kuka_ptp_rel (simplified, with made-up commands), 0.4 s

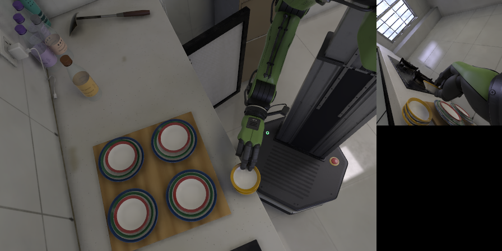R joints -42 15 115 13 11, 344 -185 506, 73 12 -67, 66 11 74, 0, tips 15 41 124, 26 52 125, 6 56 125, -10 43 56. Torso joints 792. Base. Camera 570 -157 1254, -31 -29 -90, -48 87 -11

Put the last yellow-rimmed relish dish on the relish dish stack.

PTP_REL {A1 -1.19, A2 -2.59, A3 1.00, A4 -0.11, A5 -2.29}
SET_thumb({thumb_x 0.9, thumb_y 0.5, thumb_z 0.3})
SET_ring({ring_x 0.0, ring_y 1.3, ring_z -0.3})
